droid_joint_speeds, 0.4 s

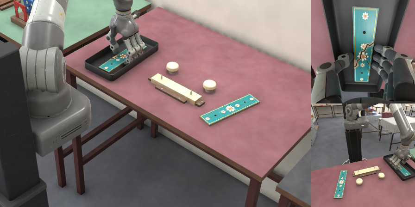R joints -44 65 -29 73 19 59 75, 652 306 828, 0 0 -100, 10 -99 0, 58, tips 0 -41 176, 30 39 178, 0 40 178, -30 40 178. Torso joints 809. Base. Camera -556 -960 1988, 58 52 -63, 69 -73 3

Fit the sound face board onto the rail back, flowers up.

[0.00, -0.01, 0.00, 0.01, 0.00, 0.00, 0.00, 0.60, 0.000, -0.003, 0.000, 0.000, 0.002, 0.000, 0.000, 0.000, 0.000, 0.000, 0.000, 0.000, 0.000, 0.000, 0.000, 0.000]
